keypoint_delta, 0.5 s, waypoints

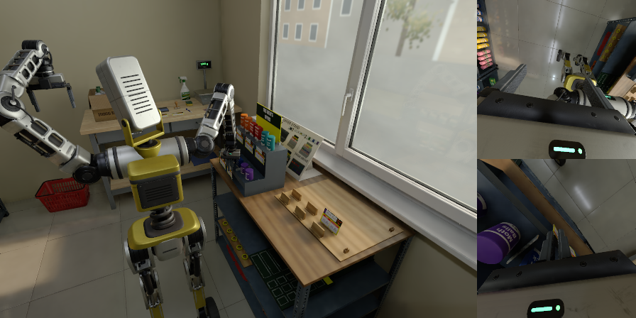R -50 771 1302, -2 100 -8, -100 -1 8, 8. L -724 291 978, 0 100 0, 91 0 42, 110. Base. Camera 874, 0 48 88, 100 0 0

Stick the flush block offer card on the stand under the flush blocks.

R503491502499501500490499494 L500500500 B500500500
